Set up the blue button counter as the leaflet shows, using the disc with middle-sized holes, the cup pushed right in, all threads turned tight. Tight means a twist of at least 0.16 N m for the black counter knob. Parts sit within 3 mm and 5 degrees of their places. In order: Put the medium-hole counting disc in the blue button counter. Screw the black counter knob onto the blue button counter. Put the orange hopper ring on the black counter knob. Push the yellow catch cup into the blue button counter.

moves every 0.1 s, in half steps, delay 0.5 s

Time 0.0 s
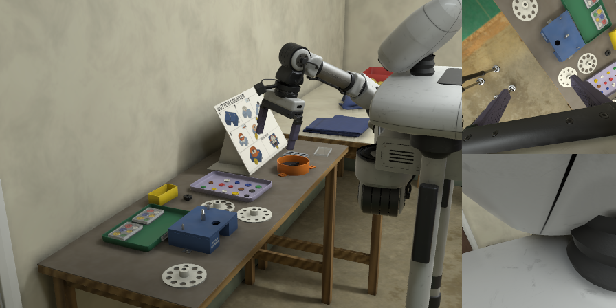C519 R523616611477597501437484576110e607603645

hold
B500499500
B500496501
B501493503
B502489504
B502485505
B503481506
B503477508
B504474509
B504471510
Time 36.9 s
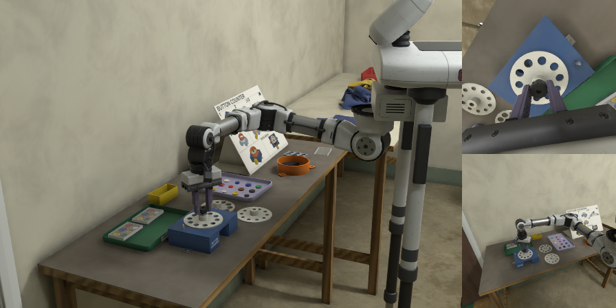C519 R471676628500600500405500470029e521622702

R499502498501618502500
R497502499501618502500
R497502499501620502500
R497502499501620502500
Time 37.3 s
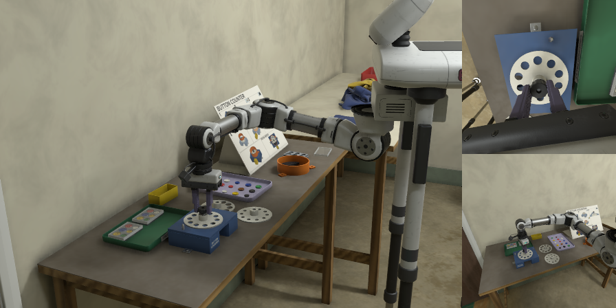C519 R471676628501600500413500550029e522620702

R497502499501618502500
R497502499501618502500
R498502501501618502500
R498502501501620502500
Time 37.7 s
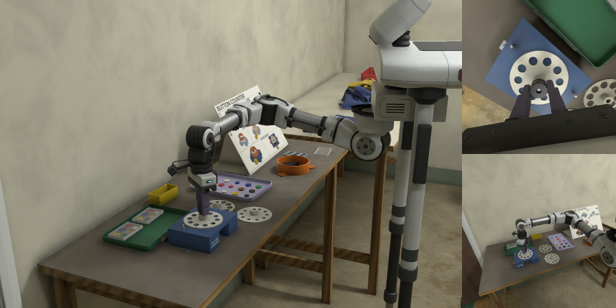C519 R471676628501600500477500597029e522616701

R498502501500620500500
R498502501500620500500
R498502501501610502511
R500502500501572502500
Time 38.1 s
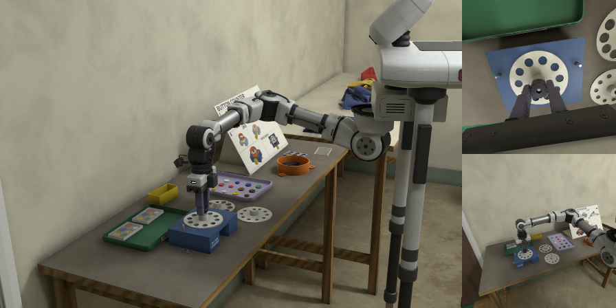C519 R471676628500600500556500583029e523612700

R500502500500530500500
R500502500500506500500
R500500500500494500500
R500498500501456502500e498514507
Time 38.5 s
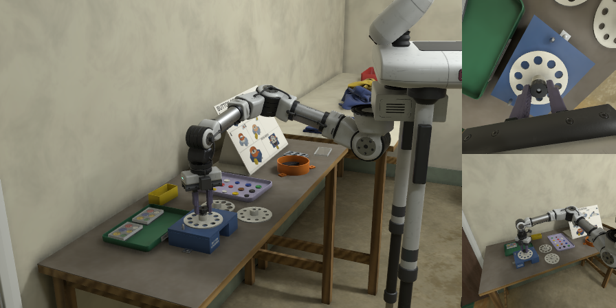C519 R471676628500600500599500515029e524607699

R500500500500416500500
R500500500500392500500
R498500501500386500500
R500500500500386500500
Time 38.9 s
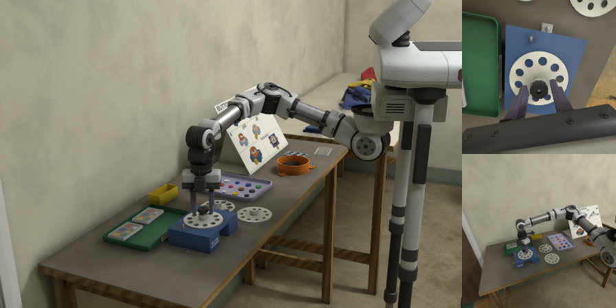C519 R471677628500600500600500492040e524607699

R500500500502388499500
R500500500500388500500
R500500500501386502500
R500500500500386500500
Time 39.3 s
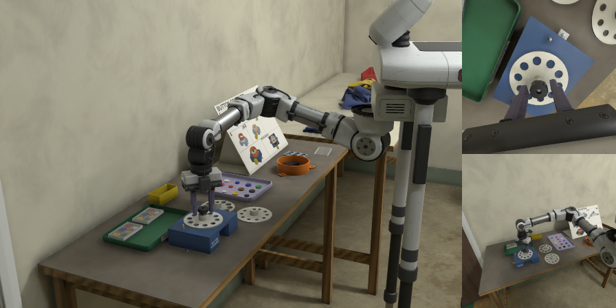C519 R471677628500600500588500548040e523611700

R500500500500388500500
R500500500500388500500
R500502500500386500500
R500500500500386500500
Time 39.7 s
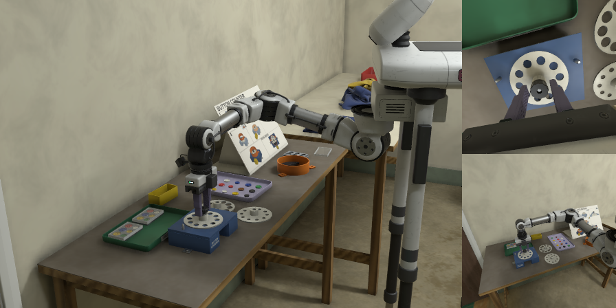C519 R471677628500600500519500598040e523615701

R500500500500388500500
R500500500502388499500
R500500500500388500500
R500500500500386500500
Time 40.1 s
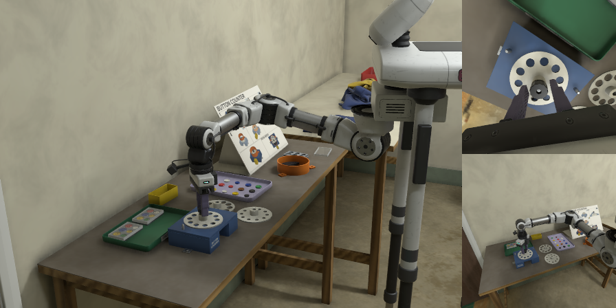C519 R471677628500600500444500583040e522618702

R500500500500386500500
R500500500500386500500
R500500500500388500500
R500500500500388500500
